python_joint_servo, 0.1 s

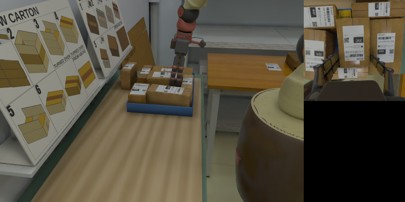R joints 46 1 52 89 10 33 -50, 417 -361 96, 14 -2 -99, -6 -100 1, 105. Torso joints 252. Camera 409 708 542, 10 -88 -47, -99 -10 -1
arm.servo_j([0.798, 0.010, 0.906, 1.552, 0.166, 0.569, -0.877])
arm.gripper.move(0.105)
torso.move(0.252)

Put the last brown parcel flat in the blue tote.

arm.servo_j([0.798, -0.017, 0.877, 1.560, 0.159, 0.621, -0.874])
